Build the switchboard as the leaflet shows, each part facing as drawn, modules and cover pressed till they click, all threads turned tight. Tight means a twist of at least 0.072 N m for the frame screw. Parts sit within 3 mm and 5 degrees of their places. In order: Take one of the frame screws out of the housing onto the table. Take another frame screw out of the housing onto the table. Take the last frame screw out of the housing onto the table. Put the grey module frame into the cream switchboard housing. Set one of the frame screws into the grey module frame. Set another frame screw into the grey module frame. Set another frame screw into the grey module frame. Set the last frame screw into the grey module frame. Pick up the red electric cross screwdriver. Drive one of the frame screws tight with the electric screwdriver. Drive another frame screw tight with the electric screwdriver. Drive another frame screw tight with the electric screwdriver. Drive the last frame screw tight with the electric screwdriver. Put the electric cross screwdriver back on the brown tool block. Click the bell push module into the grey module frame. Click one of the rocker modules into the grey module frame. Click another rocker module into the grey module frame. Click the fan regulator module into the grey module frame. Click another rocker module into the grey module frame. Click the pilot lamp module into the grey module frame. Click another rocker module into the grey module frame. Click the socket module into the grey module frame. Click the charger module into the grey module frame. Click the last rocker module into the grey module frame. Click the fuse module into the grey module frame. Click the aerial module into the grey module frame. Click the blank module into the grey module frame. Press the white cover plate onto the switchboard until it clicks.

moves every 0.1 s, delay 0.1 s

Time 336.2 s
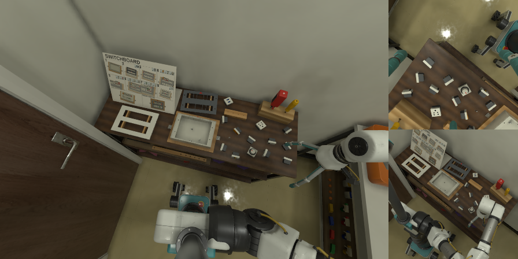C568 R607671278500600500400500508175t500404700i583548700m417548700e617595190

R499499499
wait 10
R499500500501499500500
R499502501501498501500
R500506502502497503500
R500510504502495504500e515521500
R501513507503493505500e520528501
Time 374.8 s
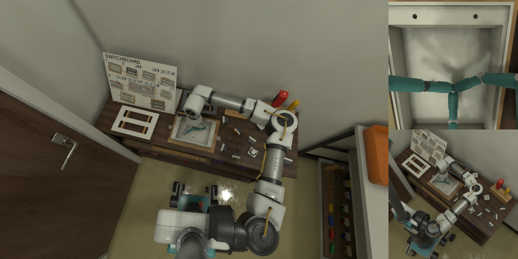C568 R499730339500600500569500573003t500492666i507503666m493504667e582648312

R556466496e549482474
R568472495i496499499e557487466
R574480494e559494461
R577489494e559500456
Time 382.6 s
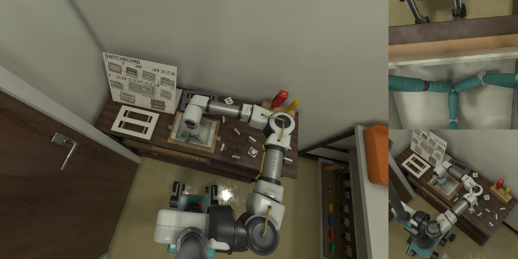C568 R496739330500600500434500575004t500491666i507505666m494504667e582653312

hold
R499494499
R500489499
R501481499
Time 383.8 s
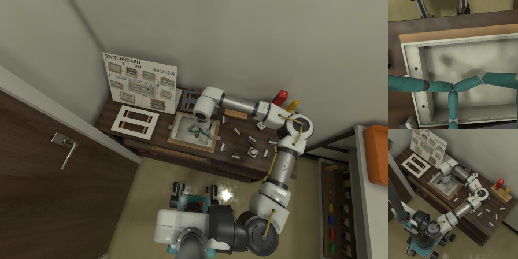C568 R509724332499600500434500575004t500491666i507505666m494504667e594646306

R537496505
R539498505
R539499505
R538503505500500499500
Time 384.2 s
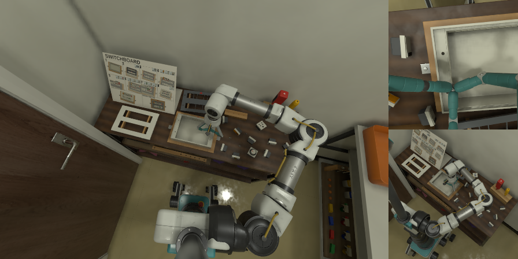C568 R522723335499600500434500575004t500491666i507505666m494504667e603645300

R537507506i498497500m504497497
R537510506
R536511506
R533514504
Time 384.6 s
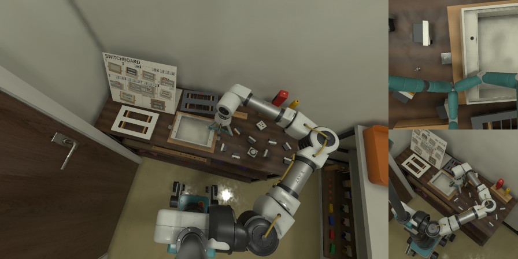C568 R535725337500600500434500575004t500491666i508504667m494503667e612646293

R528517503
R518514502i496498498
hold
hold
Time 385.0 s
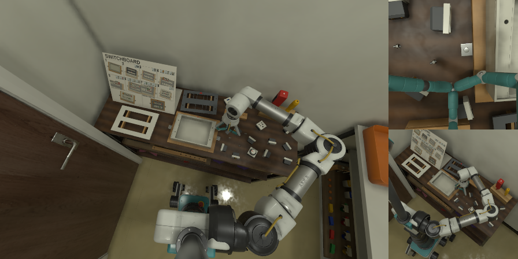C568 R545730339500600500434500575004t500491666i508504668m494503667e617649288

hold
hold
R499498499
R499497499e502500499
Re503503500
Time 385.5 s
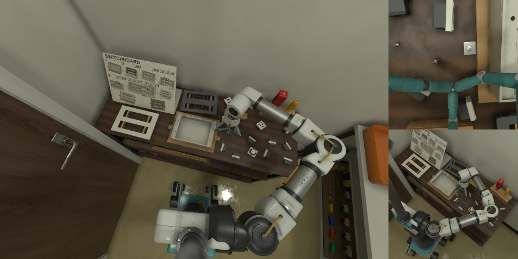C568 R545731339500600500434500575004t500491666i508504667m493503667e617650288

Re504508501
R499498500e505513502
Re506515503
Re506517504
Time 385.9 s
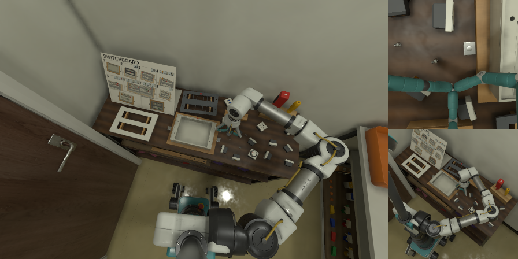C568 R545727335500600500434500575004t500491666i507504667m493503667e618648284

Re506517505
Re506519505
R499498499e506518506
R499499499e505518506
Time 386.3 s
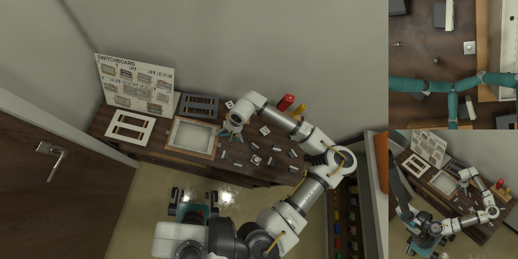C568 R544718324500600500434500575004t500491666i507504667m493503667e618644276

Re504516505
R499500499e504513504
Re503509502
hold
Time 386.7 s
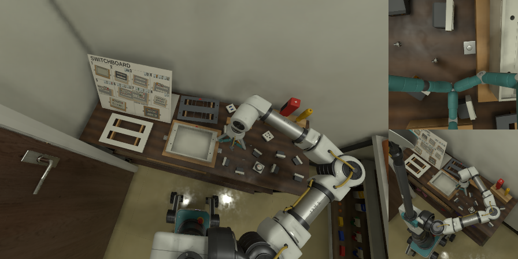C568 R543709314500600500434500575004t500491666i507504667m493503667e619641267

hold
hold
hold
R500501500
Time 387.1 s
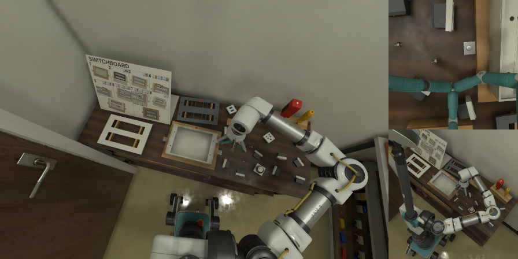C568 R543708312500600500434500575004t500491666i507504667m493503667e619640266

R508507501
R515516502
R517525502
R512529501
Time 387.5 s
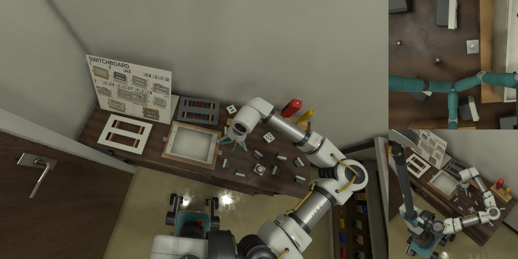C568 R546710312500600500434500575004t500491666i507504667m493503667e620641264

R506525500
R502517499
hold
R499503499t500502499i497499498m504498497
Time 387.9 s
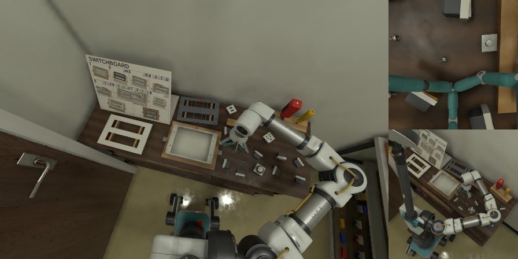C568 R549719313500600500434500575004t500491666i507504667m493503667e622645262

Rt500501500i499500500m501499499
Rt500499500i501500500m499500500
Rt500498500i501500500m499501500
Rt500498500i502501500m498501500
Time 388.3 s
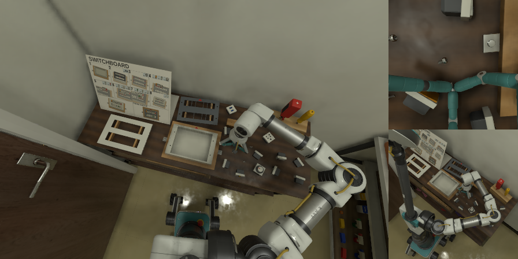C568 R549720313500600500434500575005t500491667i508504667m493504667e622646262

Rt500498500i502501500m498501500
Rt500495500i505503500m494503500
Rt500494500i505503500m494504500
Rt500496501
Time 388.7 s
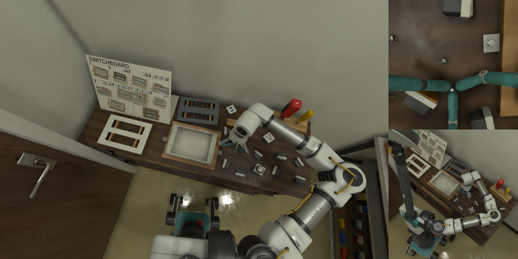C568 R549720313500600500434500575012t500487667i511506667m490505667e622646262

hold
Rt500499501
hold
hold
Rt500498501
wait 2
R499488500
R497476501500501500500
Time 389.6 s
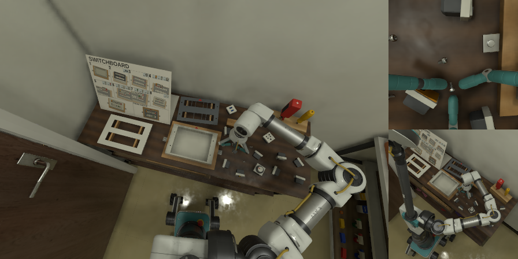C568 R549720313500600500434500575021t500483667i514508667m485508668e622646263

R493459506500505500500t500501500
R486448513500509500500e488478513
R475444526500514500500e476474525
R465447537500517500500e464473535
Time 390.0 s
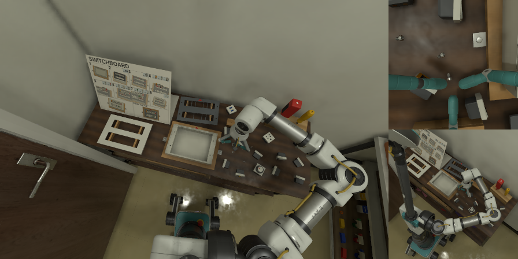C568 R547709315500600500437500578021t500483668i514508667m485508668e620641264

R456460546500520500500
R453474550500521500500
R459490543501520500500
R469500532501518500500
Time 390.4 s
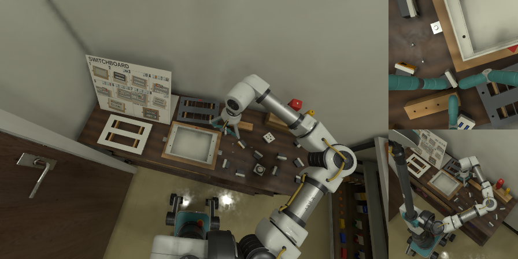C568 R534694328500600499455501589021t500483668i514508667m485508668e605633277

R482503518501512500500
hold
R498500501501502500500
R499499499
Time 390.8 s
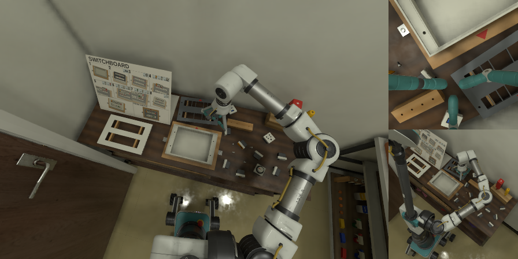C568 R527694337500600499471501596021t500483668i514508667m485508668e597632283

hold
hold
Rt500497504i503502504m498501504
Rt500480519i516510519m484509519
Rt500452530i541524531m459524531
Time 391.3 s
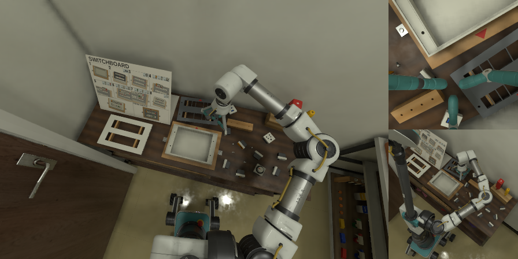C568 R527694337500600500471500596023t500482669i515508668m485509669e597632283

Rt500436524i551530525m449530525
Rt500449510i542524511m458525511
Rt500474501i528516501m473516501
Rt500490499
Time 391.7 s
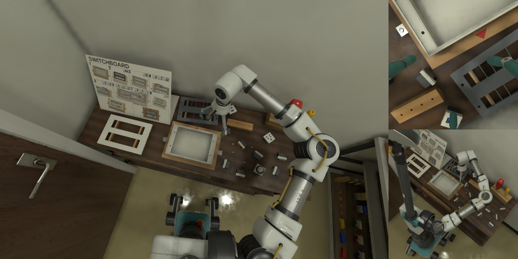C568 R526694337500600500471500596153t500413700i570540701m430541701e597632283

Rm494503499
hold
R499498499t500506500i495497500m504497500
R499496499t500512500i490494500m510494500
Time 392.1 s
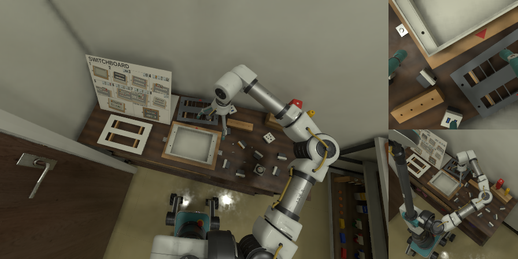C568 R526694337500600500471500596175t500404700i584549700m417548700e597632283

R499493499t500512500i491495500m510494500
R499492499t500511499i491495499m509495499
R499491499t500511500i491495500m509495500
R499491499t500512500i491495500m510495500
